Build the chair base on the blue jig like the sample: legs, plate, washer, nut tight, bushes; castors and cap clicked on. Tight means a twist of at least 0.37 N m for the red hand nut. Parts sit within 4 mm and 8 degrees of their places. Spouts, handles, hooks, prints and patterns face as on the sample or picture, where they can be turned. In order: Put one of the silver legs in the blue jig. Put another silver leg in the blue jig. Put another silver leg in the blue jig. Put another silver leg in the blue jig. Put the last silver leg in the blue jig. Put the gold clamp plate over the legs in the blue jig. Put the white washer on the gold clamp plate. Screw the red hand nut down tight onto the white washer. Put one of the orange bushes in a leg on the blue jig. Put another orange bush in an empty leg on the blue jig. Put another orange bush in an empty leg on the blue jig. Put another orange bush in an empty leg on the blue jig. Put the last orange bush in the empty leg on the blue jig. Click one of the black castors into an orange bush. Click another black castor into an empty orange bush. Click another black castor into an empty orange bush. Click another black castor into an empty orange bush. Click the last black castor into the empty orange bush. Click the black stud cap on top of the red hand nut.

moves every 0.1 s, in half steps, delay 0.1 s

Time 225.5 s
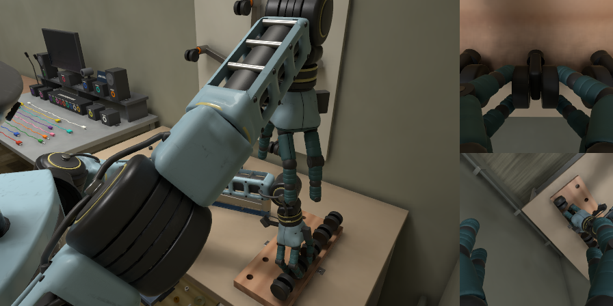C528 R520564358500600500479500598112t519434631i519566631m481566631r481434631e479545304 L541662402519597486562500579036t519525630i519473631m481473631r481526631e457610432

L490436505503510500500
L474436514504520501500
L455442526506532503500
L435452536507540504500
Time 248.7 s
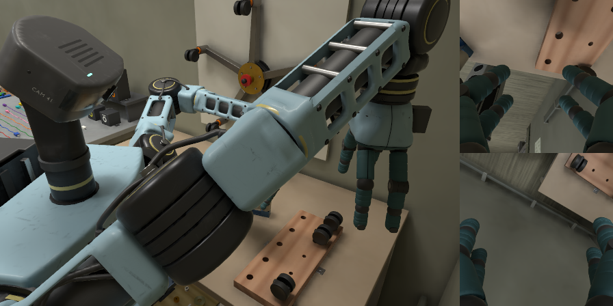C528 R546564344500600500514500599112t519434631i519566631m481566631r481434631e489546308 L514629428486595472592501460052t519534631i519466631m481466631r481534631e452572476

hold
hold
hold
hold
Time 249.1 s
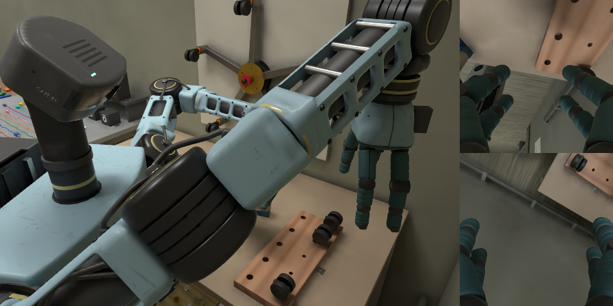C528 R545564344500600500514500599112t519434631i519566631m481566631r481434631e489545308 L513629428487595472592501460052t519534631i519466631m481466631r481534631e452572476

hold
L505502491503490500500
L510506483506480503500
L520514469510468504500
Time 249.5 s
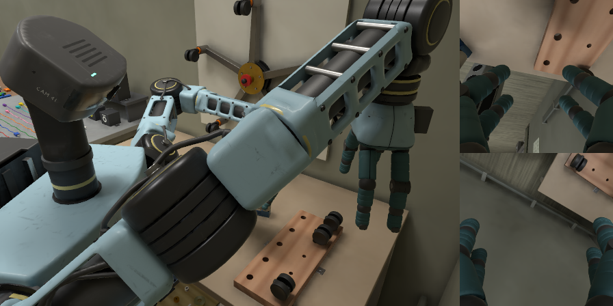C528 R546564345500600500514500599112t519434631i519566631m481566631r481434631e489546308 L514629427487595472593502462052t519534631i519466631m481466631r481534631e452572476

L525520461512460505500
L530526455513456504500
L530530449511454502500
L528532445511454502500
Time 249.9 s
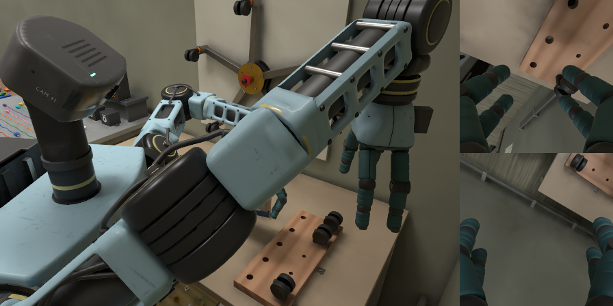C528 R546564344500600500514500599112t519434631i519566631m481566631r481434631e489546308 L520634420491597477599507488052t519534631i519466631m481466631r481534631e462579476

L527532443511452502500
L525534439511452502500
L524534438510452501500
L521534435510454501500
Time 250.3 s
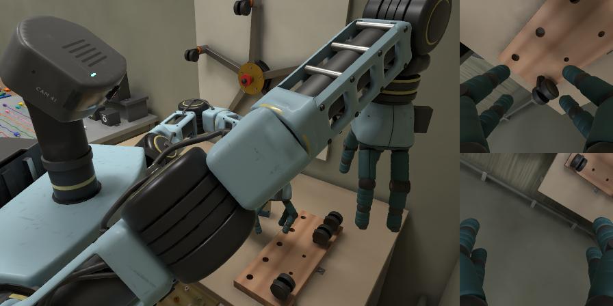C528 R546564344500600500514500599112t519434631i519566631m481566631r481434631e489545308 L524640410495598482598508516052t519534631i519466631m481466631r481534631e473590474

L519532434508452500500
L514528434508452500500
L511526437507452498500
L508522440508454497500
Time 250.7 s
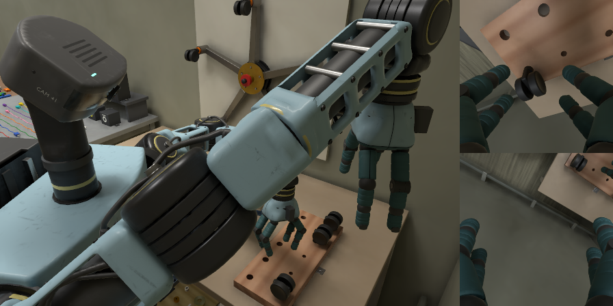C528 R546564344500600500514500599112t519434631i519566631m481566631r481434631e489545308 L528645400499599486590507544052t519534631i519466631m481466631r481534631e484601468

L504522445508452497500
L502518448507452498500
L501516452506454497500
L501514460506458497500
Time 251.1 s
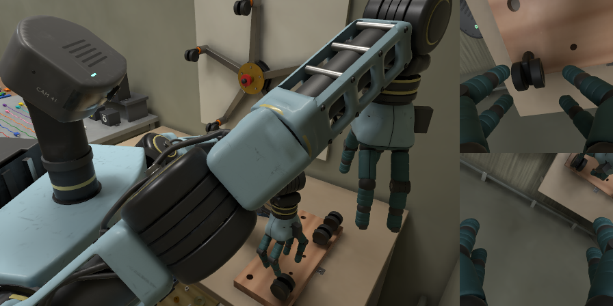C528 R546564344500600500514500599112t519434631i519566631m481566631r481434631e489545308 L529649391503600491574504567052t519534631i519466631m481466631r481534631e491609462

L499512469504464496500
L499508480
hold
L498500496500496500500
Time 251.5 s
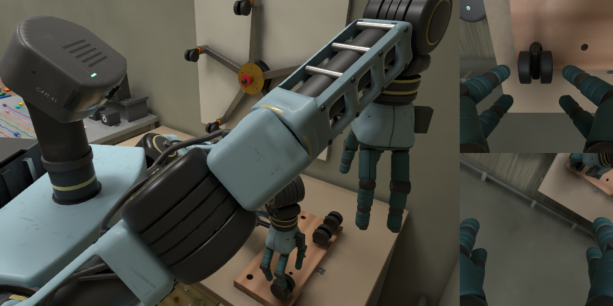C528 R546564344500600500514500599112t519434631i519566631m481566631r481434631e489545308 L529651387507600493563501578052t519534631i519466631m481466631r481534631e494612458

hold
hold
hold
L496510499
L496524499503500500500
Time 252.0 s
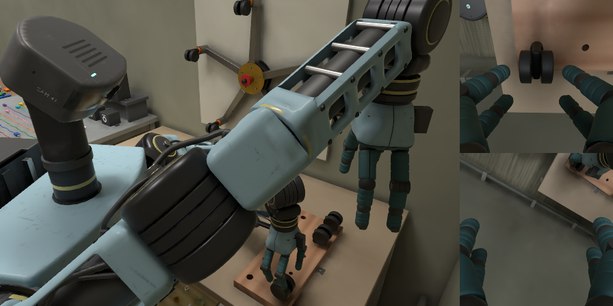C528 R546564344500600500514500599112t519434631i519566631m481566631r481434631e489545308 L529651387506600493562501578052t519534631i519466631m481466631r481534631e494612458

L496540499
L497548497
L499546499
L499536499t500495500i500505500m500505500r500495500
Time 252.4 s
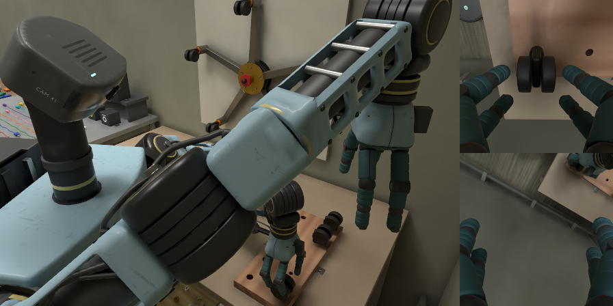C528 R546564344500600500514500599112t519434631i519566631m481566631r481434631e489545308 L529658387506600495562501579052t519534631i519466631m481466631r481534631e493614458

L499522499
L499512499t500495500i500505500m500505500
Lt500496500i500505500m500505500r500495500
Lt500496500i500505500m500505500
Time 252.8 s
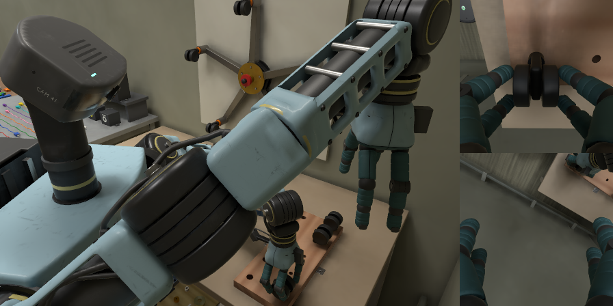C528 R546564344500600500514500599112t519434631i519566631m481566631r481434631e489545308 L529662387506600494562501578042t519529631i519470631m481470631r481530631e492615458

Lt500501500i500499500m500501500r500496500
Lt500489498i500518496m500518495r500483496
Lt500477492i500535486m500536485r500466486
Lt500468486i500547474m500547473r500454475
L497490497r500455474
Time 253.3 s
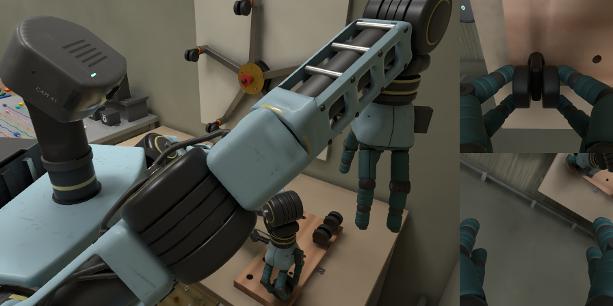C528 R546564344500600500514500599112t519434631i519566631m481566631r481434631e489545308 L529662387506600494562501578037t519526630i519473631m481473631r481526631e492615458

L497472497r500456475
L499454504
L501440514500498500500e505470513
L503438541
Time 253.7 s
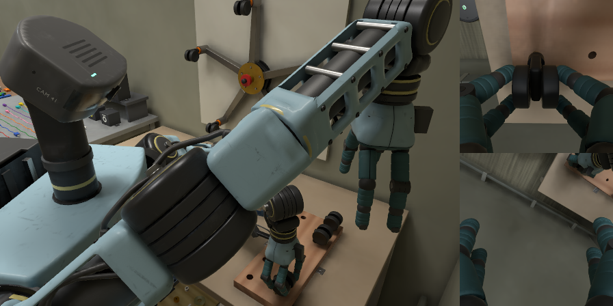C528 R546564344500600500514500599112t519434631i519566631m481566631r481434631e489545308 L529656388506600494562501579036t519525630i519473631m481473631r481526631e493613458

L506442573501496499500
L508452602501494499500
L506460621501492499500
L505466629500490500500
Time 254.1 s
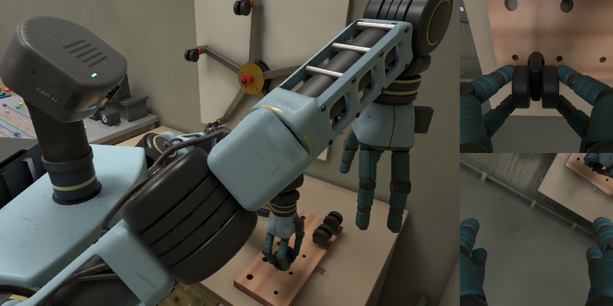C528 R546564345500600500514500599112t519434631i519566631m481566631r481434631e489545308 L531647403507600495559500581036t519525630i519473631m481473631r481526631e484602468

L502468632499488499500
L499470632500488497500
L495472633500486497500
L494474635500484497500
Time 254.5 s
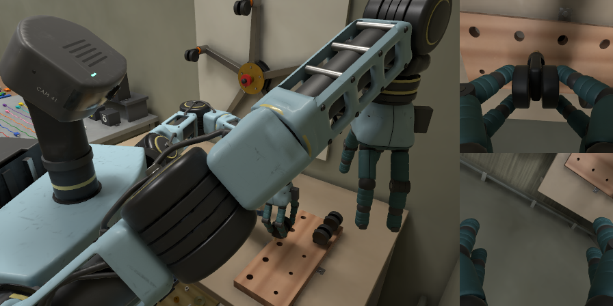C528 R546564344500600500514500599112t519434631i519566631m481566631r481434631e489545308 L531643426509599494554500584036t519525630i519473631m481473631r481526631e466583476

L494476635500484497500
L494478635500484497500e429440495
L492480633500482497500
L494484632500482497500
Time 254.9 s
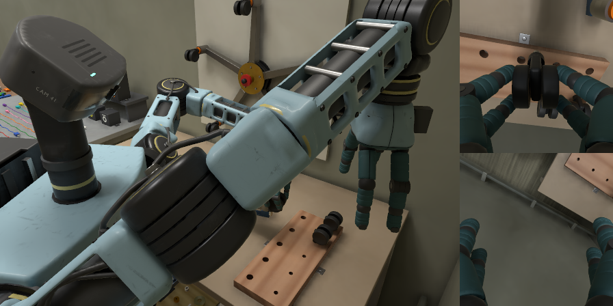C528 R546564344500600500514500599112t519434631i519566631m481566631r481434631e489545308 L531639449511599494545501589036t519525630i519473631m481473631r481526631e453571475

L495490631500482497500
L497496613500486497500
L496502588500488497500
L497504557
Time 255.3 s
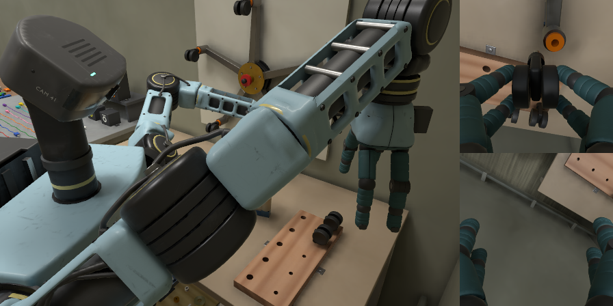C528 R546564345500600500514500599112t519434631i519566631m481566631r481434631e489545308 L531638469513599494537501593036t519525630i519473631m481473631r481526631e448568475

hold
hold
hold
hold
L497504497
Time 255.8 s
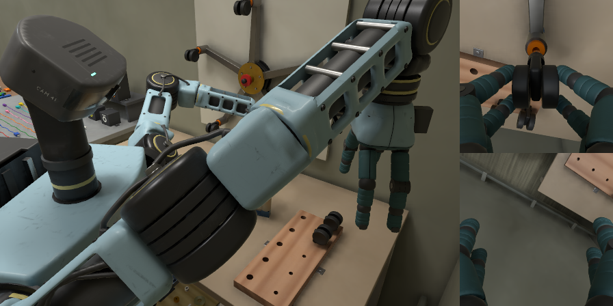C528 R546564344500600500514500599112t519434631i519566631m481566631r481434631e489545308 L531639473513599494535501594036t519525630i519473631m481473631r481526631e448568474

L497510497
L497512497
L499512499
L499510499
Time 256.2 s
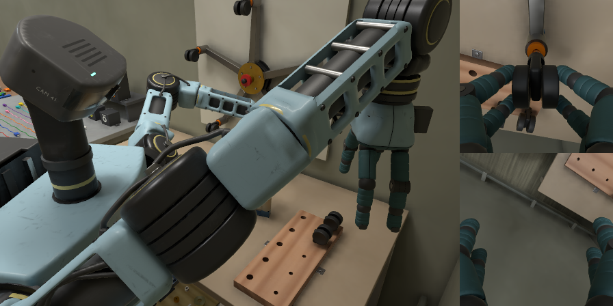C528 R546564344500600500514500599112t519434631i519566631m481566631r481434631e489545308 L531641473513599494535501593036t519525630i519473631m481473631r481526631e449568475

L499510499
hold
hold
L497500497
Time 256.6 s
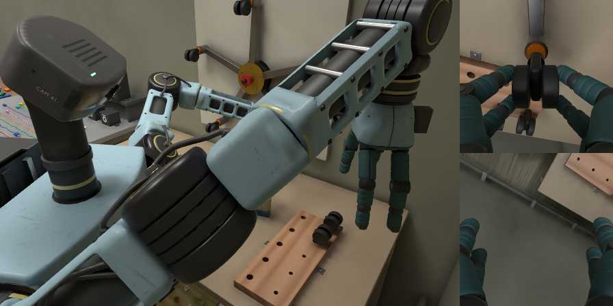C528 R546564344500600500514500599112t519434631i519566631m481566631r481434631e489545308 L531642473513599494535501593036t519525630i519473631m481473631r481526631e449568475

hold
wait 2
L499506499
L499512499
L499518499
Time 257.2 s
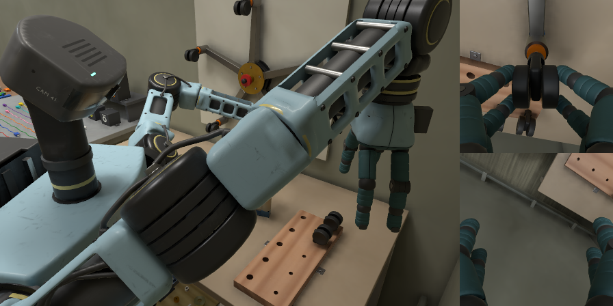C528 R546564344500600500514500599112t519434631i519566631m481566631r481434631e489545308 L531644473513599494535501593036t519525630i519473631m481473631r481526631e449568475

L499518499
L497518497
L497518497
L497522497
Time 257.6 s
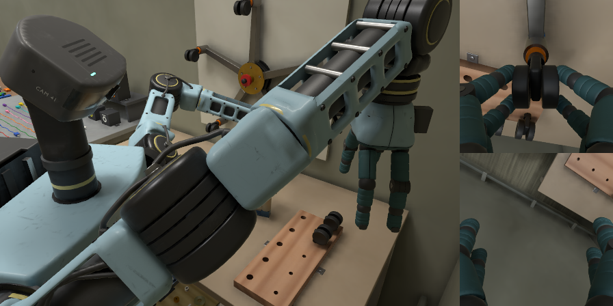C528 R546564344500600500514500599112t519434631i519566631m481566631r481434631e489545308 L531646473513599494535501594036t519525630i519473631m481473631r481526631e450569475

L499526499
L499526499
hold
hold
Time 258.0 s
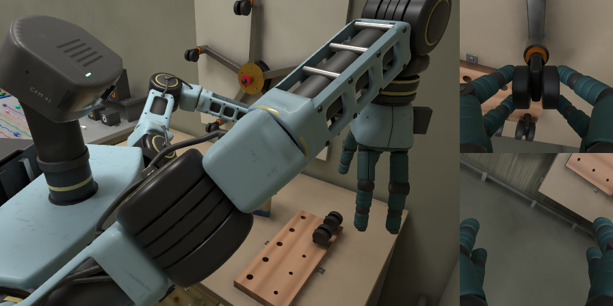C528 R545564344500600500514500599112t519434631i519566631m481566631r481434631e489546308 L531646473514599495535500594036t519526630i519473631m481474631r481526631e451569475

L497516500
L497508500
L497500500
L497496500
L497494500
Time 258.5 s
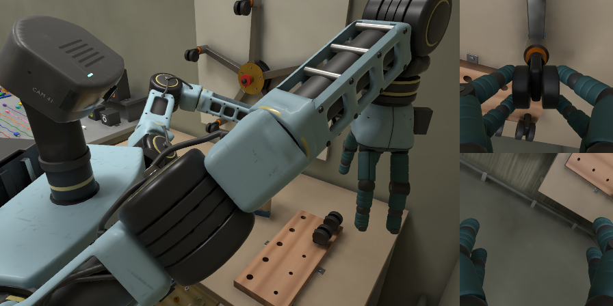C528 R546565344500600500514500599112t519434631i519566631m481566631r481434631e489546308 L531646473513599494535501594036t519526630i519473631m481474631r481526631e450569475

hold
hold
hold
hold
L497498500
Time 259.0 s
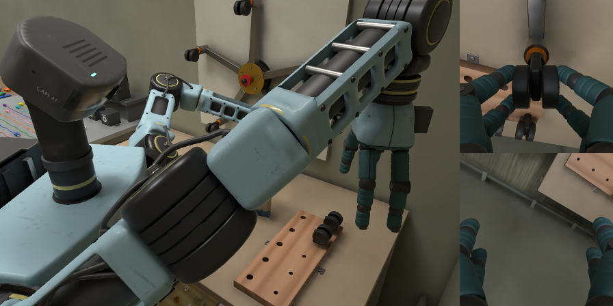C528 R546564344500600500514500599112t519434631i519566631m481566631r481434631e489545308 L531646473513599494535501594036t519526630i519473631m481473631r481526631e450569475

L497500500t500477492i500536484m500537483r500465484
Lt500492498i500513497m500514497r500487497
L497498500t500501500i500499500m500499500r500501500
L499496499t500503500i500497500m500497500r500503500
L499490499t500505500i500496500m500496500r500505500
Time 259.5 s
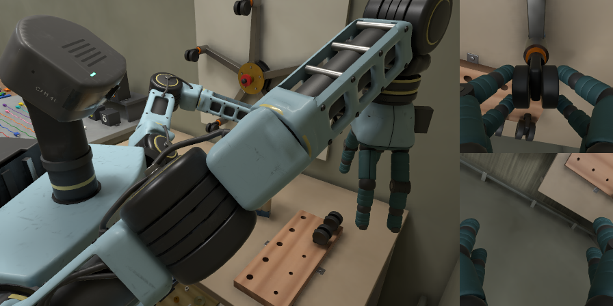C528 R546564344500600500514500599112t519434631i519566631m481566631r481434631e489545308 L531646473513599494535501594041t519528630i519470631m481471631r481528631e450569475

L497478497t500507501i500495500m500494500r500507500
L497464497t500505501r500505500
L503452494m500497500e494504500
L512446487499502499500i500499500
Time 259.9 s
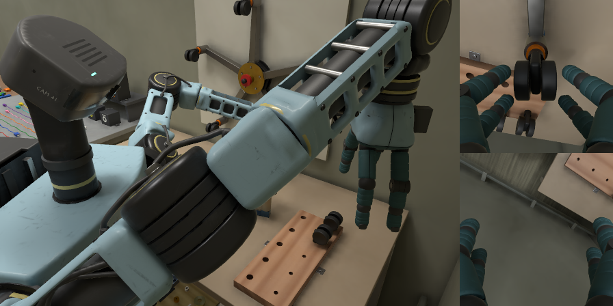C528 R546564344500600500514500599112t519434631i519566631m481566631r481434631e489545308 L531641473513599494535501594052t519534631i519466631m481466631r481534631e449568475

L534450469499508499500
L554462449498512496500
L570484429497518494500
L577506416498522493500
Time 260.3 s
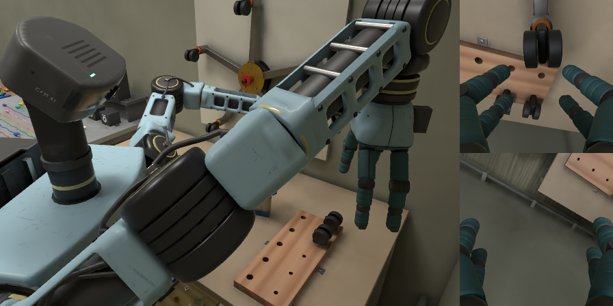C528 R546564344500600500514500599112t519434631i519566631m481566631r481434631e489546308 L539634466515599493541501591052t519534631i519466631m481466631r481534631e455573476

L575524409497524492500
L569538406497522492500
L566546406497520492500
L563552406497520492500
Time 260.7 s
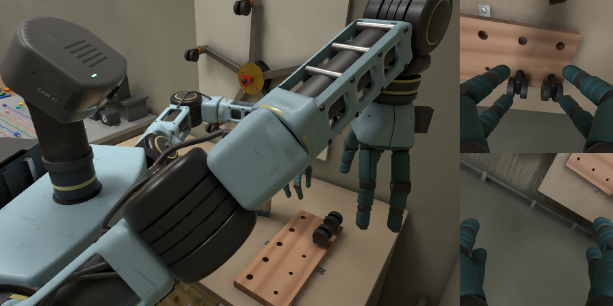C528 R546564344500600500514500599112t519434631i519566631m481566631r481434631e489546308 L552640450517598489553501585052t519534631i519466631m481466631r481534631e468585476

L562552411498518493500
L558550418498514493500
L546540434
L533530452498506496500
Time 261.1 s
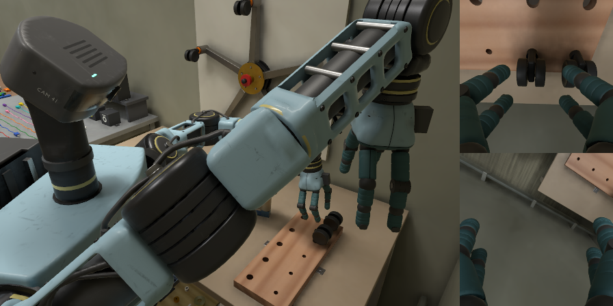C528 R546564344500600500514500599112t519434631i519566631m481566631r481434631e489546308 L562649436519597486560500580052t519534631i519466631m481466631r481534631e480598471

L517516472
hold
hold
hold
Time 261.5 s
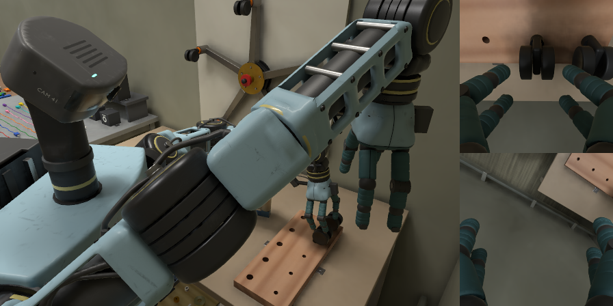C528 R546564344500600500514500599112t519434631i519566631m481566631r481434631e489546308 L564651433519597485562500579052t519534631i519466631m481466631r481534631e483601469

hold
L499510499
L499524499
L497540500501498501500
L497550500
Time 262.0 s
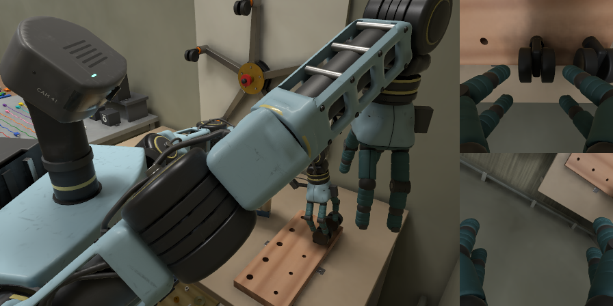C528 R546564344500600500514500599112t519434631i519566631m481566631r481434631e489546308 L565654433519597485561500579052t519534631i519466631m481466631r481534631e483601469

L497546500
L499536499501500499500t500495500i500505500m500505500r500495500
L497522497
L497512497t500495500i500505500m500505500r500495500
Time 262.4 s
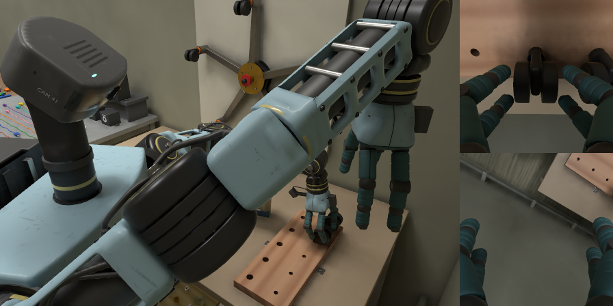C528 R546564344500600500514500599112t519434631i519566631m481566631r481434631e489546308 L565662433519597486561500579046t519531631i519469631m481468631r481531631e483603468

Lt500495500i500505500m500505500r500495500
Lt500495500i500505500m500506500r500495500
Lt499500500i500499500m500501500r500495500
Lt500489497i500518496m500518495r500483496
Lt500476491i500536485m500536484r500466485
Lt500468485i500547473m500548472r500455474
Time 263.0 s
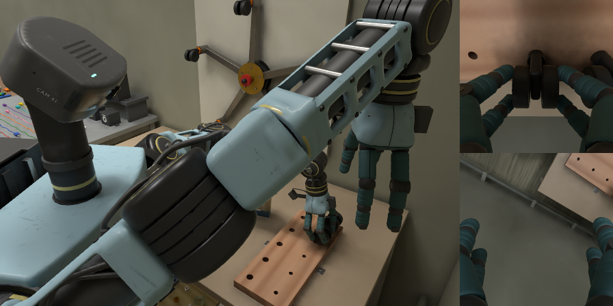C528 R546564344500600500514500599112t519434631i519566631m481566631r481434631e489546308 L565662433519597486561499579038t519527631i519472631m481472631r481527631e482604468

L499488499m500547473
L497468500
L496446504500498500500t500470487
L494430516501494501500
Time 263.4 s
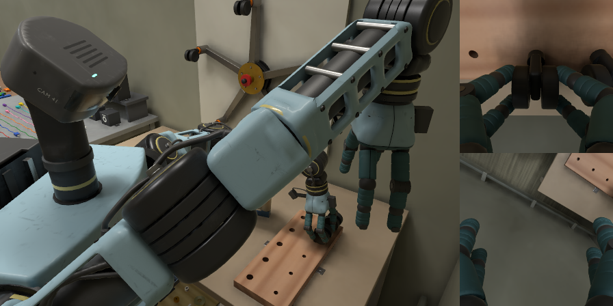C528 R546564344500600500514500599112t519434631i519566631m481566631r481434631e489546308 L565660433519597486561499579036t519525630i519473631m481473631r481525631e482602469

L488424540500486503500
L481420569502476504500
L473424595502468504500
L466432609502462504500
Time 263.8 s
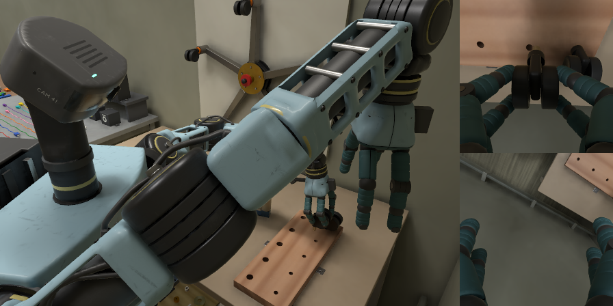C528 R546564344500600500514500599112t519434631i519566631m481566631r481434631e489546308 L563647441519597488553500585036t519525630i519473631m481473631r481525631e478596472

L458442618502458504500
L452450621503456503500
L448458623503454503500
L445464623503454503500
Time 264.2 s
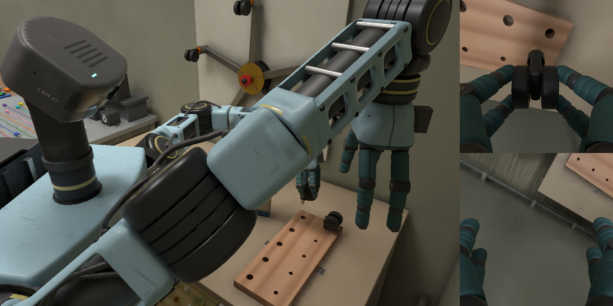C528 R546564345500600500514500599112t519434631i519566631m481566631r481434631e489546308 L556638461520598494531500595036t519525630i519473631m481473631r481525631e468585476

L442472623503454503500
L438478625504454501500e448454501
L434482624503454500500e449464500
L432486622503454500500e455466497
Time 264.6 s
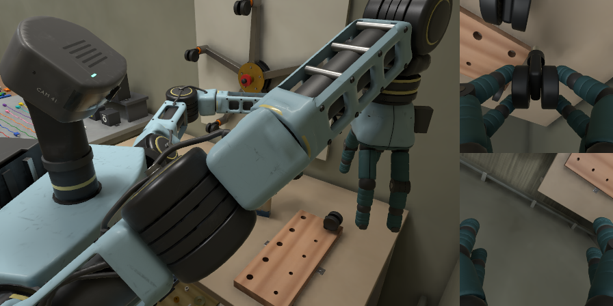C528 R546564344500600500514500599112t519434631i519566631m481566631r481434631e489546308 L547633483519598500504499600036t519525630i519473631m481473631r481525631e458575476

L431490621503454500500e462470495
L429496620504452498500e469476496
L429498620503452497500
L426500620504452496500
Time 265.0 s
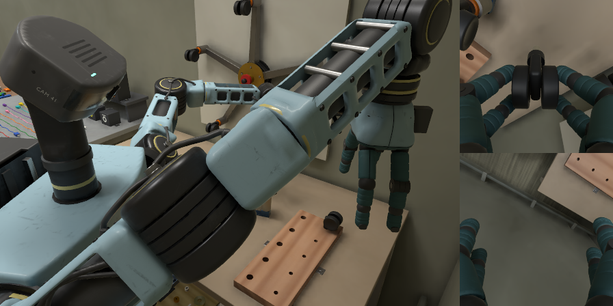C528 R546564344500600500514500599112t519434631i519566631m481566631r481434631e489545308 L535632505519598507476498597036t519525630i519473631m481473631r481525631e452571475

L426504620504454496500
L425506618504454496500
L425508618503454494500
L426512617504454493500
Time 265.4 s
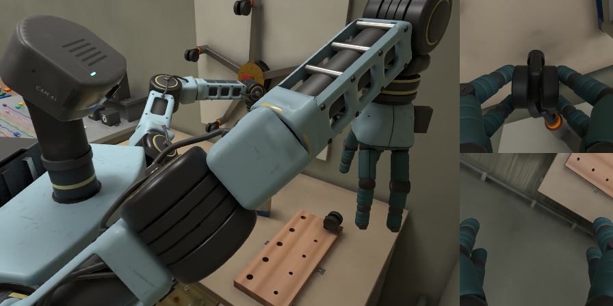C528 R546564344500600500514500599112t519434631i519566631m481566631r481434631e489545307 L523633526519597513450498587036t519525630i519473631m481473631r481525631e449570475

L431514615504456493500
L433518609504458493500
L442520593504464493500
L455522570504472496500
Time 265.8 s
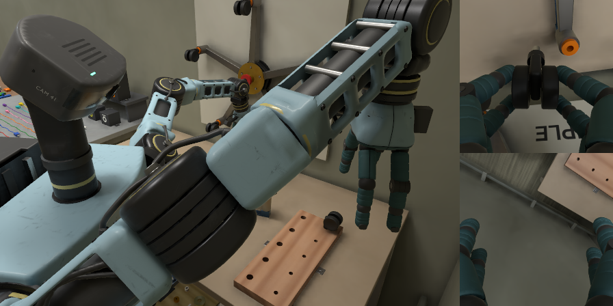C528 R546564344500600500514500599112t519434631i519566631m481566631r481434631e489545307 L512636546520596519430500571036t519525630i519473631m481473631r481525631e453574476

L471518544503482497500
L485510519503490500500
hold
hold
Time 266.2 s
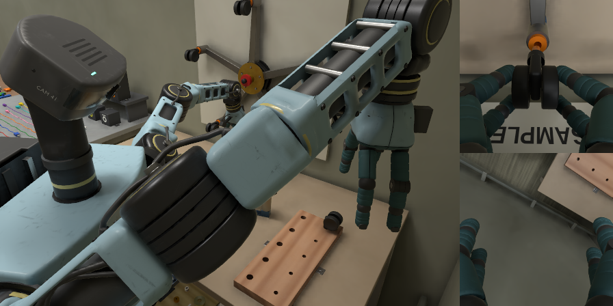C528 R546564345500600500514500599112t519434631i519566631m481566631r481434631e489545307 L507639554519596522423501563036t519525630i519473631m481473631r481525631e456577477

hold
hold
L499504499
L499510499500498497500
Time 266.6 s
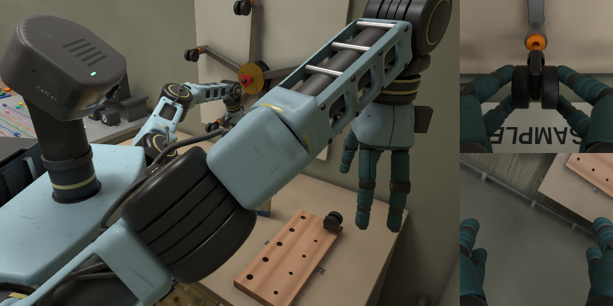C528 R546564344500600500514500599112t519434631i519566631m481566631r481434631e489545307 L507639554519596523422500563036t519525630i519473631m481473631r481525631e456577477

L497514497
L497512497
L498510496
L497510497
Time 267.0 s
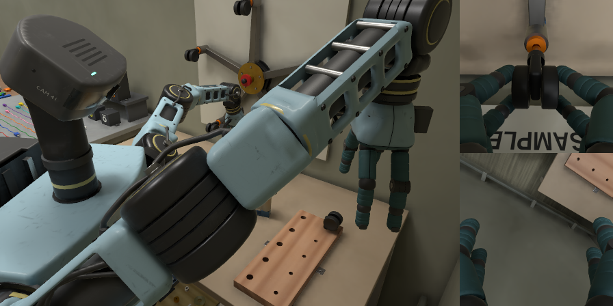C528 R546564344500600500514500599112t519434631i519566631m481566631r481434631e489545307 L507642554520595523422501562036t519525630i519473631m481473631r481525631e456578477

L498508496
hold
hold
L497498497
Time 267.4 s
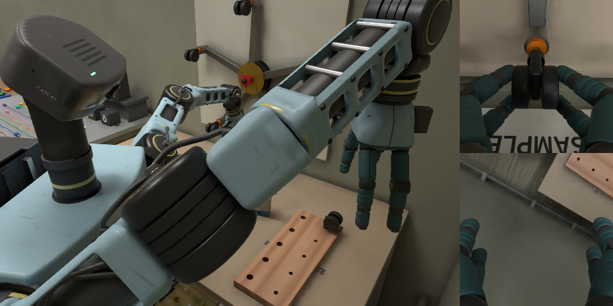C528 R546564344500600500514500599112t519434631i519566631m481566631r481434631e489545307 L507643554520595523422501562036t519525630i519473631m481473631r481525631e456578477

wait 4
L497496497
hold
hold
hold
L498504496
L498512496
L498518496
L499520499t500471488i499546473
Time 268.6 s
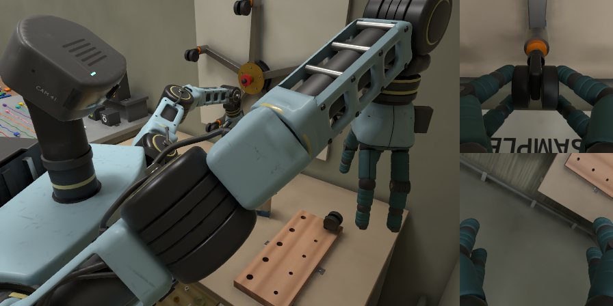C528 R546564344500600500514500599112t519434631i519566631m481566631r481434631e489545307 L507645554520595523422501562036t519525630i519473631m481473631r481525631e456578477

L499518499
L499518499
L499520499
L500526500
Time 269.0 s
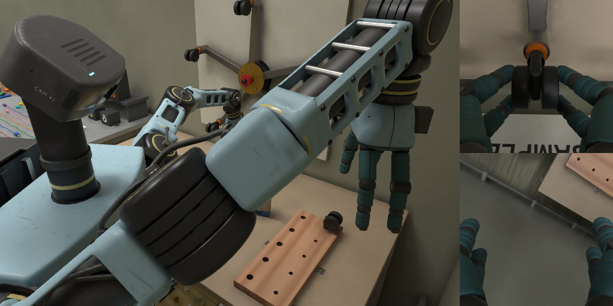C528 R546564344500600500514500599112t519434631i519566631m481566631r481434631e489545307 L507646554520595523422501562036t519525630i519473631m481473631r481525630e457579477

Lt500470486i500545474
hold
hold
hold
L500514500
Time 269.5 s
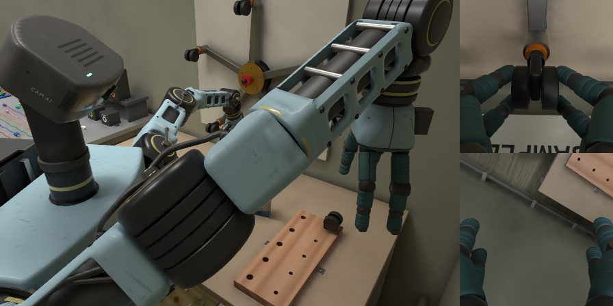C528 R545564343500600500514500599112t519434631i519566631m481566631r481434631e489545308 L507646554520595523422502562036t518525629i519473631m481473631r481525630e458580477

L499506499
L500500497
L498494496
L498492496
